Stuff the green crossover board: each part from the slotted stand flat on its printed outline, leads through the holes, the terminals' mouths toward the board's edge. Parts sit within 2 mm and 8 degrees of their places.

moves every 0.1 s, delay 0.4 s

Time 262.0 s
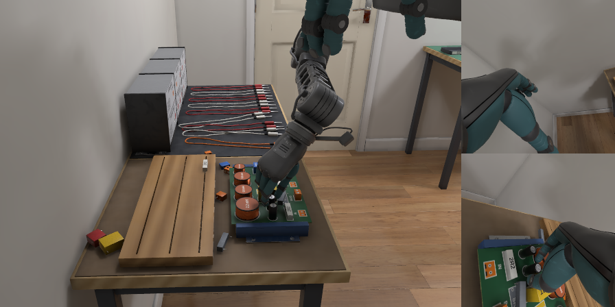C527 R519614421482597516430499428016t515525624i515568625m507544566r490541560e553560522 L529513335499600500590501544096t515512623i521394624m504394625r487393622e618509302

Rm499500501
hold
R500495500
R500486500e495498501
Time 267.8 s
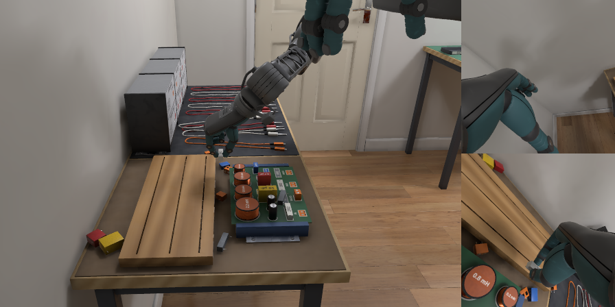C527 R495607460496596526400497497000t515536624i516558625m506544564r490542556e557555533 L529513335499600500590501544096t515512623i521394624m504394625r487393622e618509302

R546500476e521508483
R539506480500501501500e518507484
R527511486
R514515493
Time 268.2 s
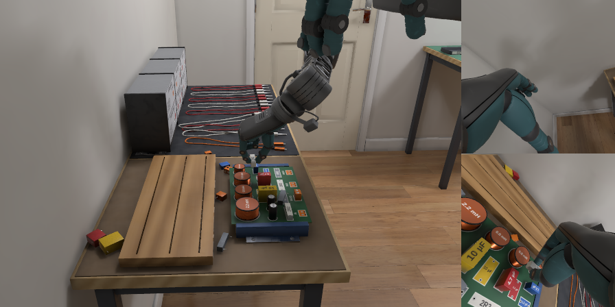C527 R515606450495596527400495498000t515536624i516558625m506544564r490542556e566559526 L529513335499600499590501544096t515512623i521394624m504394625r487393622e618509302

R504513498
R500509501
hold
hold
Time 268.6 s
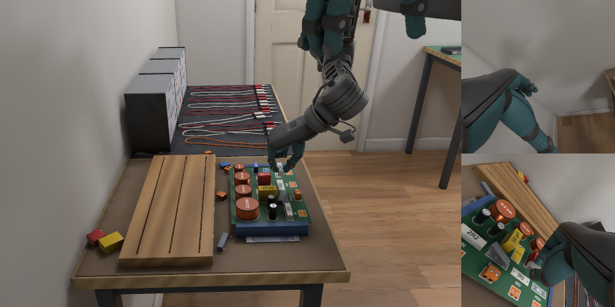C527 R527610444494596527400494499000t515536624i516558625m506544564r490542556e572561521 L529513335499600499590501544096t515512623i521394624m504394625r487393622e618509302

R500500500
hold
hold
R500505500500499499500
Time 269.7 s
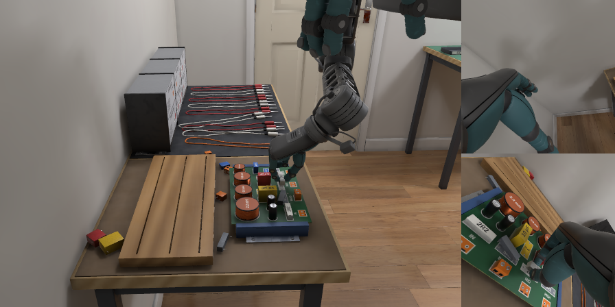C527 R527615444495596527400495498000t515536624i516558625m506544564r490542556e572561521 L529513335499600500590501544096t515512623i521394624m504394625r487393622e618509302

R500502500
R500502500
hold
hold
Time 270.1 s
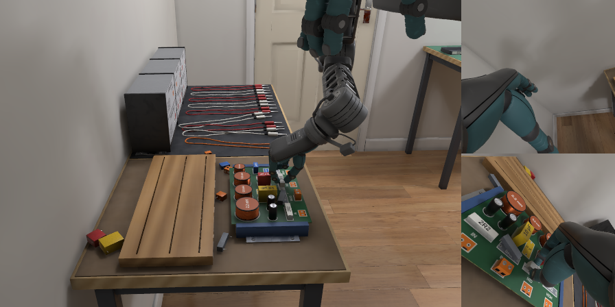C527 R527616444494596527400495497000t515536624i516558625m506544564r490542556e571561522 L529513335499600500590501544096t515512623i521394624m504394625r487393622e618509302

hold
R500502500
R500503500
R500504500
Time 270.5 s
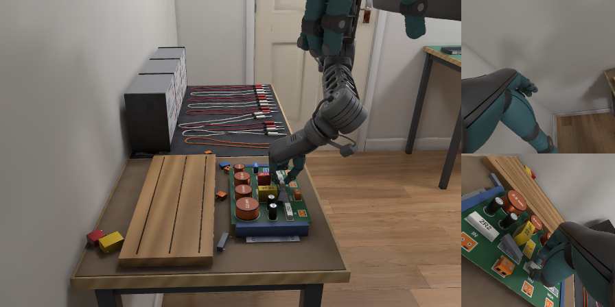C527 R527617444494596527400495497000t515536624i516558625m506544564r490542556e571561521 L529513335499600500590501544096t515512623i521394624m504394625r487393622e618509302

R500503500t501509497i502490496m500501499r500501500
Rt500503499i500497499m500500499
Rt500499500i500501500m500499500r500499500
Rt500497500i499503500m500499501r500499500
Rt500497500i499504500
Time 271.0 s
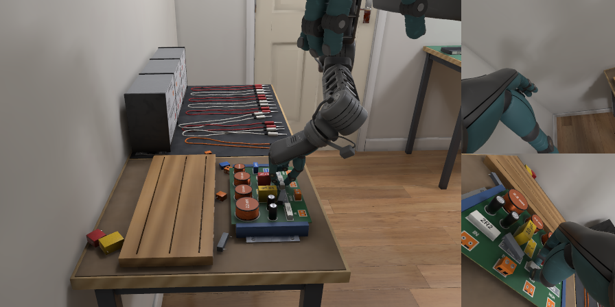C527 R527618444494596527400495497000t515536624i516558625m506544564r490542556e572561521 L529513335499600500590501544096t515512623i521394624m504394625r487393622e618509302

hold
hold
Rt501498500
hold
Rt501498500
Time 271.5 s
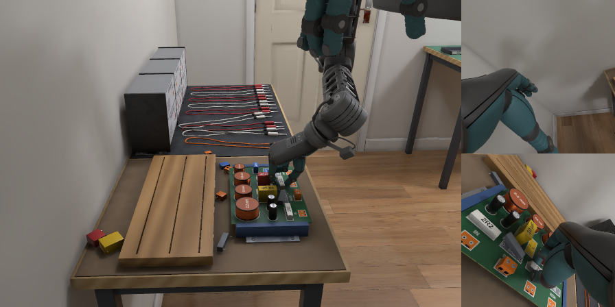C527 R527618444494596527400495497005t515533624i515561625m506544564r490542556e572561521 L529513335499600500590501544096t515512623i521394624m504394625r488393622e618509302

hold
Rt500498501
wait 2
R500492500
R500483499
R496475495499496500500m500500502r500499503
R492475490499491499500i500501500r500499505e487499503
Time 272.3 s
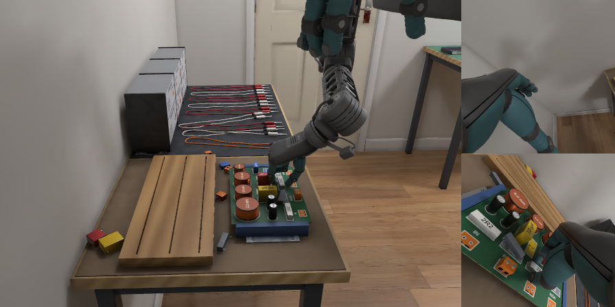C527 R527618444494596527400495497007t515531624i515563625m506544564r490542556e572561521 L529513335499600500590501544096t515512623i521394624m504394625r488393622e618509302

R487483485498486498500m500499507r500498506
R484493481498483497500t500495500i500506500m500500505r500499506
R483499479498481497500t500483500i500517500r500500505
R483500479497481497500t500483500i500516500m500500502
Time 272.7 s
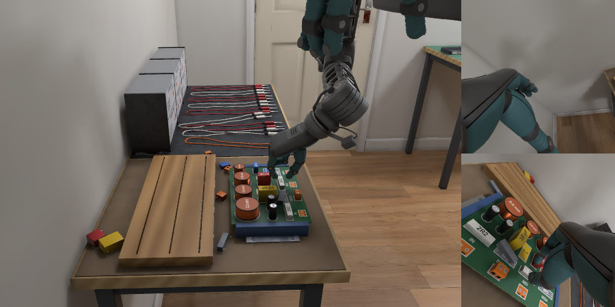C527 R526610442493596526400495492009t515530624i515563625m507544565r490541558e570560522 L529513335499600500590501544096t515512623i521394624m504394625r487393622e618509302

R482500479497481497500m500499503
R482500480497481497500i500504500m500500504r500500501
R482500479497481497500
R483501479497481497500
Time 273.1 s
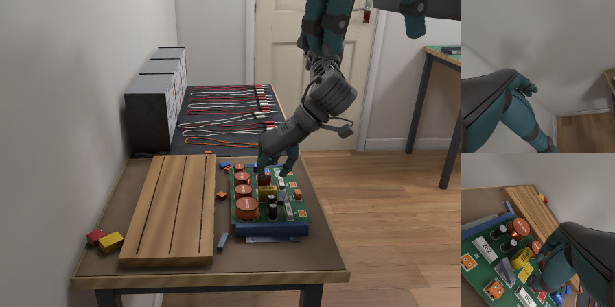C527 R519608433491597521406499467029t515517625i515577625m507544571r490540565e561560522 L529513335499600499590501544096t515512623i521394624m504394625r487393622e618509302

R483500479497481496500
R483500479497481496500
R482500480497481497500e469493497
R482500479497481497500
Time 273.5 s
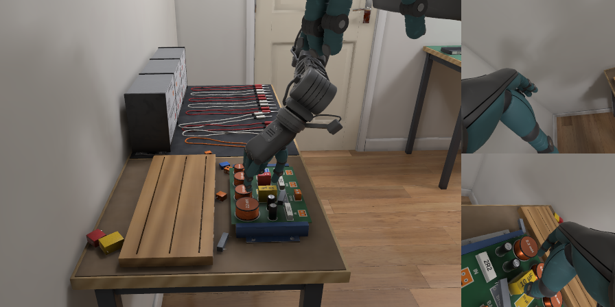C527 R512608425490598515418501443035t515512624i515581625m507543574r490540566e552559522 L529513335499600499590501544096t515512623i521394624m504394625r487393622e618509302

R482500480497481497500
R482500479497481497500
R483501479497481497500
R482500479497481497500
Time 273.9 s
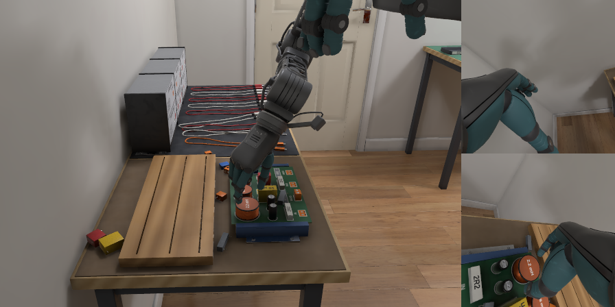C527 R505608416491599510436502423035t515512624i515581625m507544574r490540566e540557520 L529513335499600499590501544096t515512623i521394624m504394625r487393622e618509301

R481500480498481497500
R482503481498482497500
R487513485498486497500
R492524490498491498500
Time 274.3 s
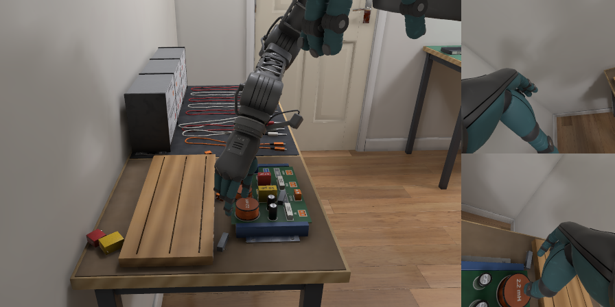C527 R498608407493600504459501409035t515512624i515581625m507544574r490540566e529553516 L529513335499600499590501544096t515512623i521394624m504394625r487393622e618509302

R497526496499495499500
R500520498
R500510500
R500504500
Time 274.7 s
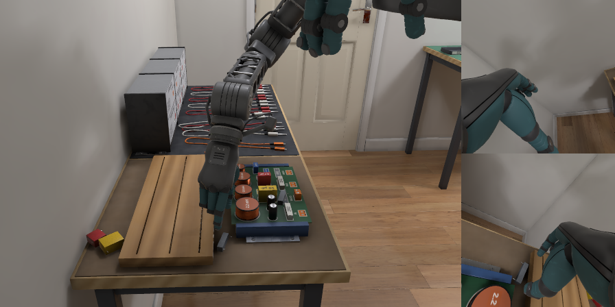C527 R493613400496600501478500403035t515512624i515581625m507544574r490540566e521551510 L529513335499600499590501544096t515512623i521394624m504394625r487393622e618509302

hold
R500500500
hold
R500502500
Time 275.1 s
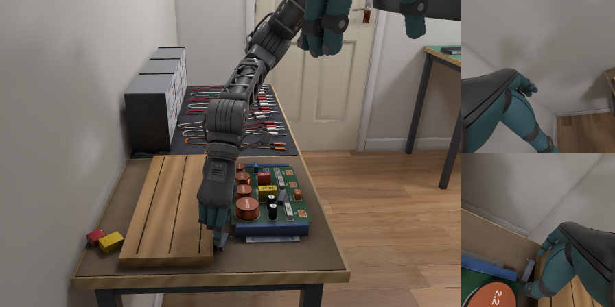C527 R493618400496600500480500402035t515512624i515581625m507544574r490540566e522551509 L529513335499600500590501544096t515512623i521394624m504394625r487393622e618509302

R500507499499500500500
R501510499
R501510499
R501508500
R500508500
R500507501
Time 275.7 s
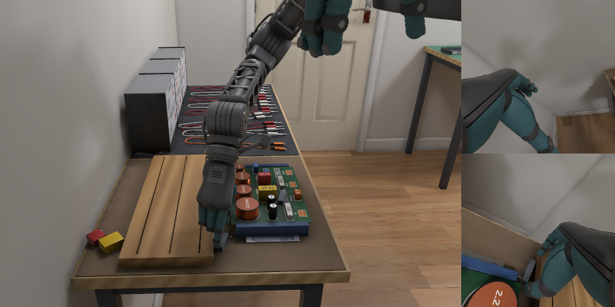C527 R493620400496600499480499402035t515512624i515581625m507544574r490540566e522552508 L529513335499600500590501544096t515512623i521394624m504394625r487393622e618509302

hold
R500501500
hold
Rt500506500i500495500
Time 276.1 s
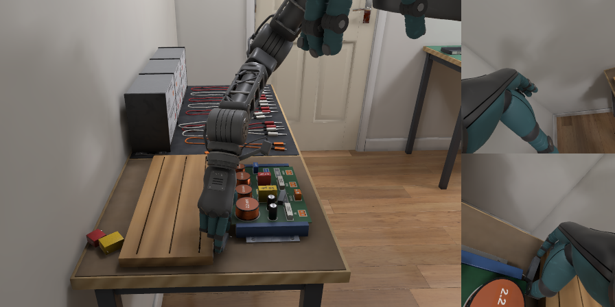C527 R493623399497600499480499402035t515512624i515581625m507544574r490540566e523553507 L529513335499600500590501544096t515512623i521394624m504394625r487393622e618509302

hold
Rt500506500i500495500
Rt500502500
Rt500507499i500493499m500500498r500500499
Rt501512498i501488498m500500497r500500497
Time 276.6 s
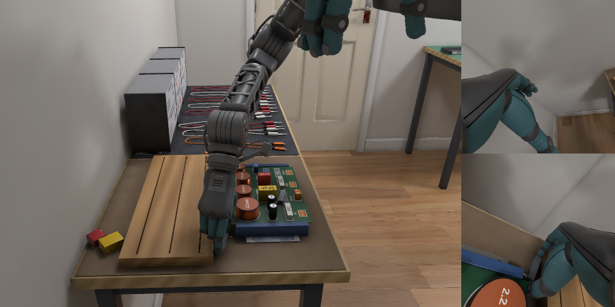C527 R493624399497600499480499402030t515516624i515578626m507544574r490540566e523553507 L529513335499600500590501544096t515512623i521394624m504394625r487393622e618509302

Rt501514497i502486497m500500497
Rt501515497i502485497m500500497r500500497
R500496500m500500497r500500497
R500489500m500500497
R500484500m500500497r500500497
R500484500
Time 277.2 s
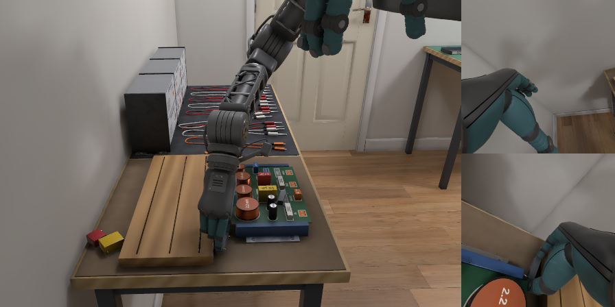C527 R493624399497600499480499402025t515519624i516575625m507544571r490540563e523553507 L529513335499600500590501544096t515512623i521394624m504394625r487393622e618509302

R500489500m500500497r500501497
hold
R500498500m500500497r500501498
hold
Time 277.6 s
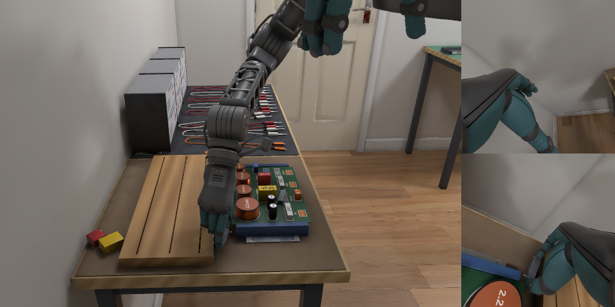C527 R493619400496600499480499402025t515519624i516575625m507544568r490540560e522552509 L529513335499600500590501544096t515512623i521394624m504394625r487393622e618509301

Rm500501498r500501499
R499500500
R496496501500502500500
R493492503500506500500
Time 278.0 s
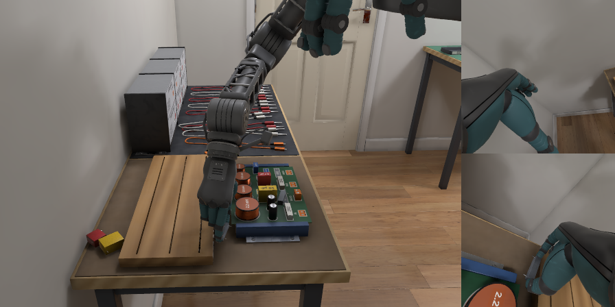C527 R493617400496600499480499402025t515519624i516575625m507544564r490542557e522551509 L529513335499600500590501544096t515512623i521394624m504394625r487393622e618509302

R488492507500511500500
R484496510500514500500
R480499511500516500500
R478499511500517500500
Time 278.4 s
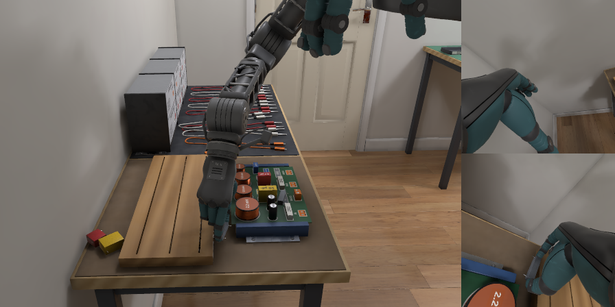C527 R492616400496600499478499402026t515519624i516575625m507545563r490542556e522551510 L529513335499600500590501544096t515512623i521394624m504394625r487393622e618509302

R478500511500518500500
R479500511500518501500
R481501509500516501500
R484501508500514501500
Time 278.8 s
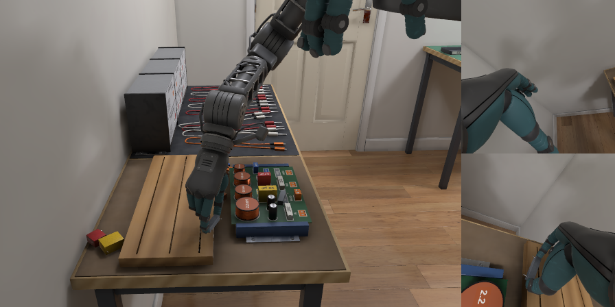C527 R485615404497600500459499409026t515519624i516575625m507545563r490542556e525553511 L529513335499600500590501544096t515512623i521394624m504394625r487393622e618509301

R488504506500510500500
R493507504500506500500
R497508502
R499507500t501511498i501489498r500501499
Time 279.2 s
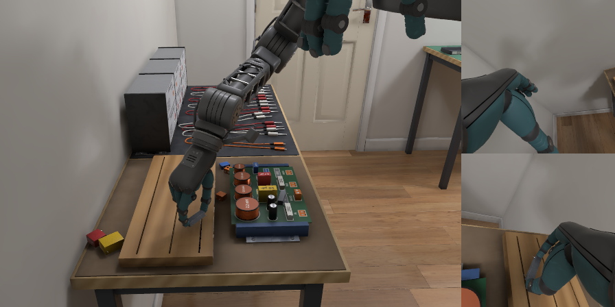C527 R477615408497600500439498421026t515519624i516575625m507545563r490542556e528555510 L529513335499600500590501544096t515512623i521394624m504394625r487393622e618509302

R500505500t500504500i500496500r500501500
Rt500499500i500501500r500499500
Rt500497500i500503500r500499501
Rt500495500i500505500
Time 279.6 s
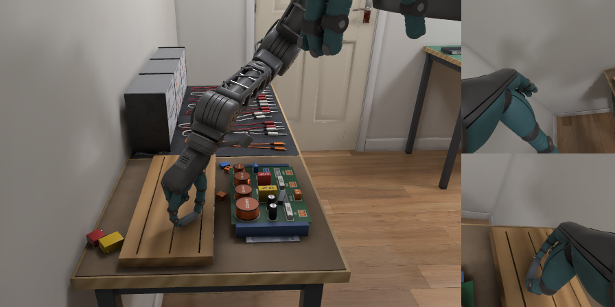C527 R474617409497600501433498426026t515519624i516575625m507545563r490542556e529556509 L529513335499600499590501544096t515512623i521394624m504394625r487393622e618509301

Rt500494500i500506500m500499505r500499504
Rt500496500i500504500m500498507r500499505
Rm500498507r500499505
Rm500500506r500499505
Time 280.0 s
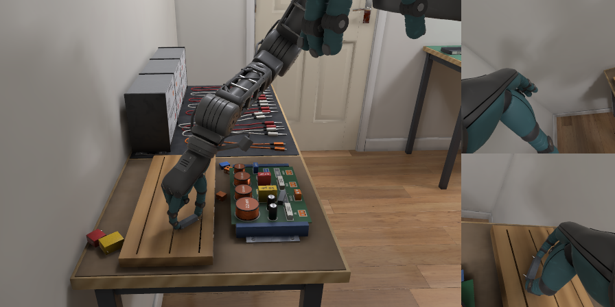C527 R474618409497600501433498426030t515517624i515577625m507545563r490542556e529556509 L529513335499600500590501544096t515512623i521394624m504394625r487393622e618509302

Rm500501504r500499504
Rm500501503r500500503
hold
Rr500500501
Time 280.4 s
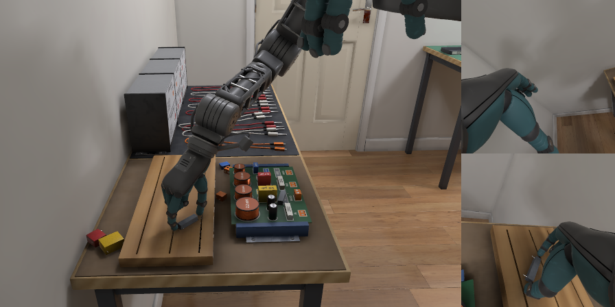C527 R474618409497600501433498426035t515512624i515582625m507543570r490541562e529556509 L529513335499600500590501544096t515512623i521394624m504394625r487393622e618509302

hold
R499497500499501499500t500499500i500501500
R499491501497501497500
R499489501494501494500
R498493502491500491500
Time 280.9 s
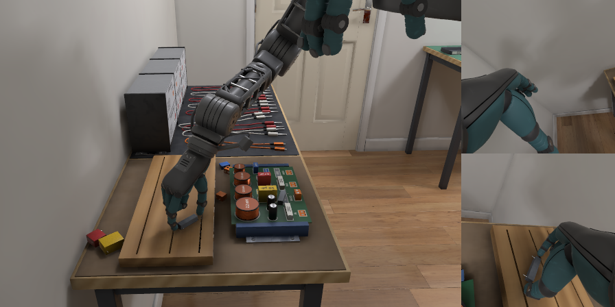C527 R474618409497600501433498426036t515512624i515582625m507544574r490540566e529556509 L529513335499600500590501544096t515512623i521394624m504394625r487393622e618509302

R498497502489500489500
R497498503488501487500
R497499503488501487500
R497499503487501487500
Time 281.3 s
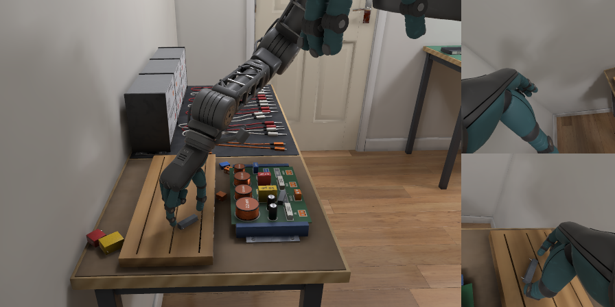C527 R474615409504600493432498427037t515511624i515583625m507544574r490540566e528555511 L529513335499600500590501544096t515512623i521394624m504394625r487393622e618509302

R497499503487501486500
R498499503487501486500
R498500502487501486500
R498500502487501487500
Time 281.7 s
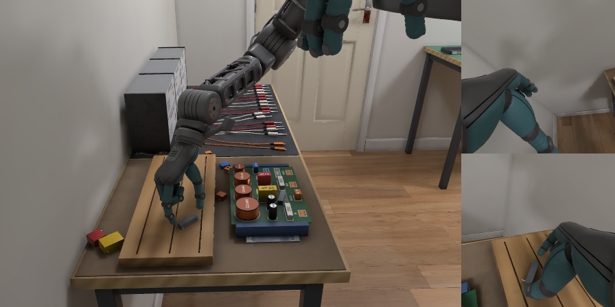C527 R474614410521595477431498427037t515511624i515583625m507544574r490540566e526552515 L529513335499600500590501544096t515512623i521394624m504394625r487393622e618509301

R498500502487501487500
R498500502489501489500
R499502501491501491500
R500504500494500493500
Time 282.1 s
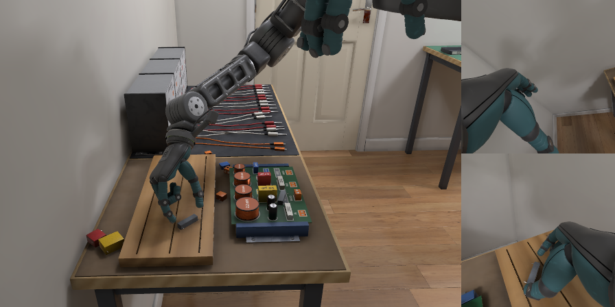C527 R473614410538584461430498428037t515511624i515583625m507544574r490540566e525551516 L529513335499600500590501544096t515512623i521394624m504394625r487393622e618509301

R501505500496500496500
hold
hold
hold
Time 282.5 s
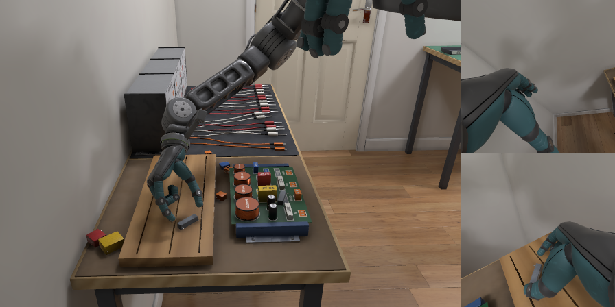C527 R473614410548572450429499429037t515511624i515583625m507544574r490540566e526553513 L529513335499600499590501544096t515512623i521394624m504394625r487393622e618509301

hold
R499505500
R500509500
R500511500
R500509500501499500500
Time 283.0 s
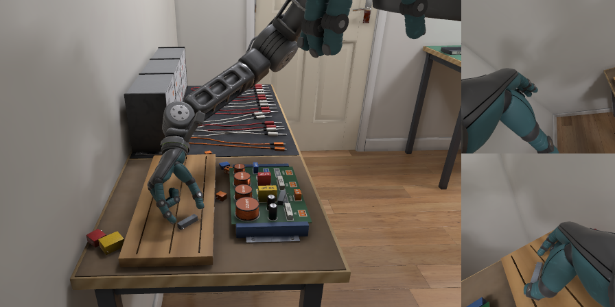C527 R473614410549571449429498429037t515511624i515583625m507544574r490540566e527554512 L529513335499600500590501544096t515512623i521394624m504394625r487393622e618509302

R500506500
R500502500
hold
Rt500505500i500495500
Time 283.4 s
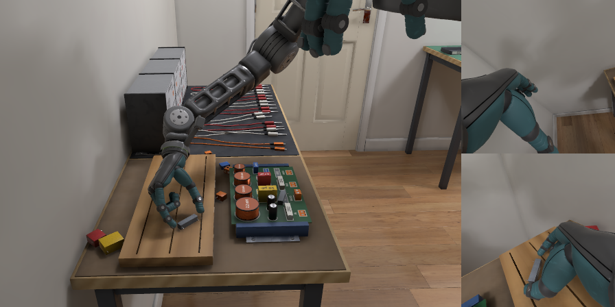C527 R473618410549571450430499429037t515511624i515583625m507544574r490540566e527554510 L529513335499600500590501544096t515512623i521394624m504394625r487393622e618509302

hold
Rt500505500i500495500
Rt500504500i500495500
Rt500503500
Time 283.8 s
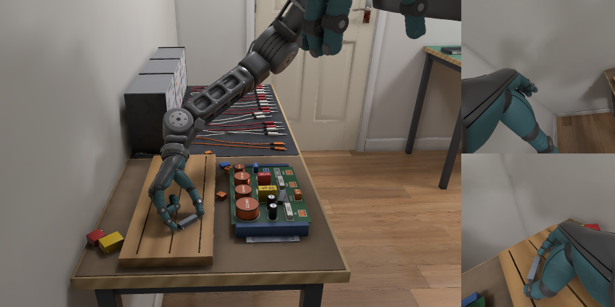C527 R473619410550571450430499429036t515512624i515582625m507544574r490540566e527554510 L529513335499600500590501544096t515512623i521394624m504394625r487393622e618509302

Rt500503500i500497500
Rt500504500i500496500
Rt501509499i501491499m500500497r500500497
R500499500t501514498i501486498
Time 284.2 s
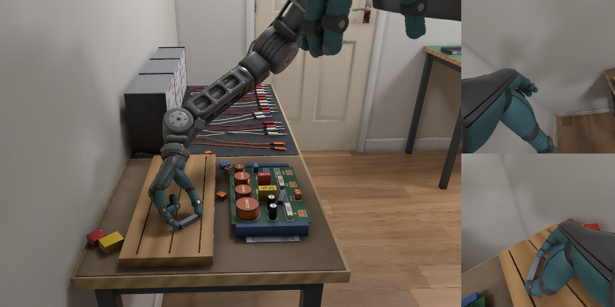C527 R473619410550571450430499429028t515517624i515576625m507544574r490540566e527554510 L529513335499600500590501544096t515512623i521394624m504394625r487393622e618509302

R500495500m500500497r500500497
R500490500t501516497i502485497m500500497r500500497e497496508
R500489500i502485497m500500497r500500497e497495508
R499490500m500500497r500500497e498496506
R500494499m500500497r500500497e499498503
hold
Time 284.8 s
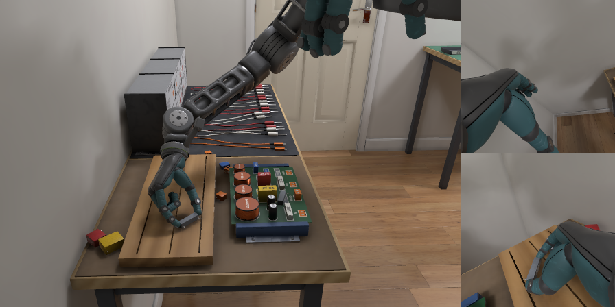C527 R473617410550571450430499429026t515518624i515574626m507544570r490540562e526554511 L529513335499600500590501544096t515512623i521394624m504394625r487393622e618509302

Rm500500497r500501498
hold
hold
R500492502501499503500m500501498r500501499
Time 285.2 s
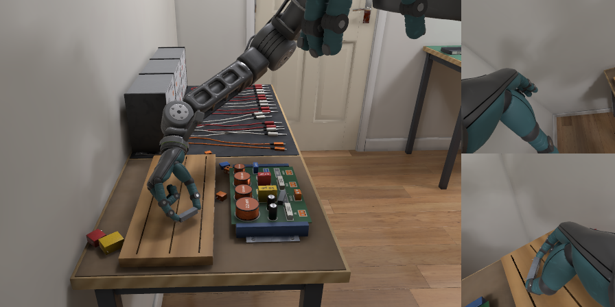C527 R473614410550571450430499429026t515519624i516574626m507544566r490541558e526553513 L529513335499600500590501544096t515512623i521394624m504394625r487393622e618509301

R501485505502498506500
R503486509504496510500
R505493512505494513500r499501499
R505498513506493516500
R505499514507493517500
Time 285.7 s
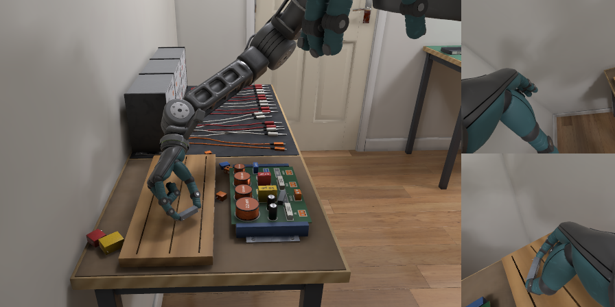C527 R473611411547574452431497428026t515519624i516574626m507545563r490542557e525552515 L529513335499600500590501544096t515512623i521394624m504394625r487393622e618509302

R505499515507493517500
R506499515507492517500
R506499515507492517500
R506499515507493517500
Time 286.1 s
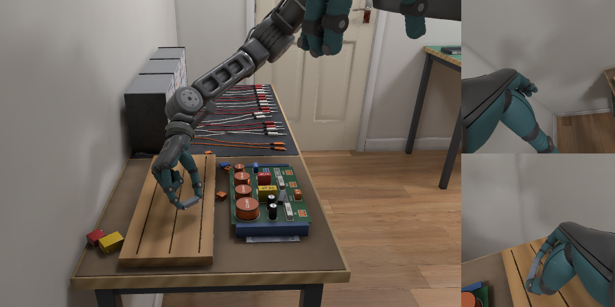C527 R474610417534586462439489422026t515519624i516574626m507545563r489543556e526548523 L529513335499600500590501544096t515512623i521394624m504394625r487393622e618509301

R506499515507493517500
R506500514507492517500
R506500514507492517500
R506500515507493517500
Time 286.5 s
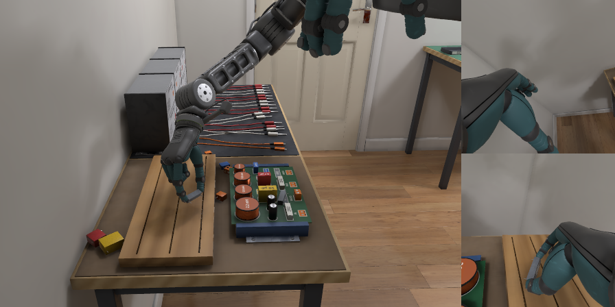C527 R476610423515595473450484415026t515519624i516574626m507545563r489543556e527545530 L529513335499600500590501544096t515512623i521394624m504394625r487393622e618509301

R506500515507493517500
R506500515507492517500
R506500514507492517500
R506501515507493518500
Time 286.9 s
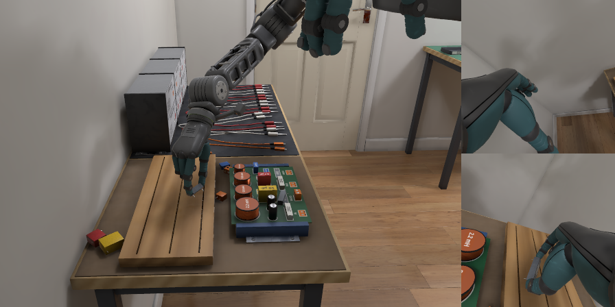C527 R477610429494598483464482409026t515519624i516574626m507545563r489543556e530542536 L529513335499600500590501544096t515512623i521394624m504394625r487393622e618509301

R507501515507493518500
R507501515507493517500
R506501515507492517500
R505502515507492517500
